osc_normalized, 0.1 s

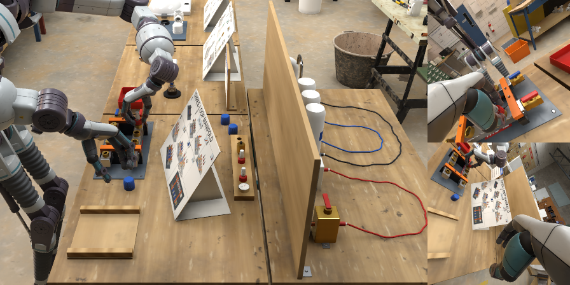R 489 -589 335, 37 -30 -88, 58 82 -4, 52, tips 21 22 153, 30 94 155, 6 94 155. L 465 53 102, 1 -3 -100, 100 3 1, 19, tips 23 -39 153, 30 -77 154, 6 -78 154. Base. Camera 731 -1712 1185, 2 83 -56, 100 -2 1

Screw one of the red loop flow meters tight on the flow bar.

[0.000, 0.000, 0.000, 0.000, 0.000, 0.000, 0.13, 0.000, 0.000, 0.000, 0.000, 0.000, 0.000, 0.000, 0.000, 0.000, 0.004, -0.005, 0.002, 0.005, 0.000, -0.289, 0.94, 0.000, 0.000, 0.000, 0.000, 0.000, 0.000, 0.000, 0.000, 0.000, 0.000, 0.000, 0.000]
